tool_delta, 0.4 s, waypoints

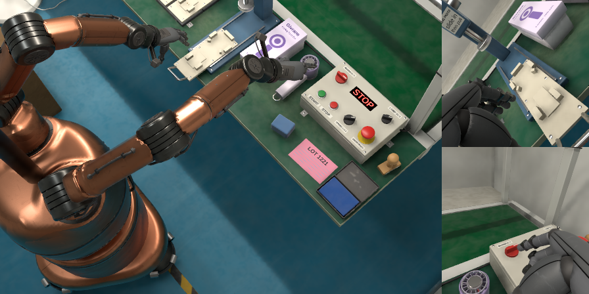R 130 1339 821, 20 74 64, 96 -2 -28, 61, tips 13 -10 103, 13 89 104, 5 36 62, -8 34 56. L -230 1403 912, 0 100 0, -77 0 -64, 81, tips 13 10 103, 18 -89 104, 3 -89 105, -11 -90 102. Camera 1513, -6 92 39, 100 6 0

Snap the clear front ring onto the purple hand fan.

R477483464500500500499t500500500i500500500m500500500r500500500 L500500500
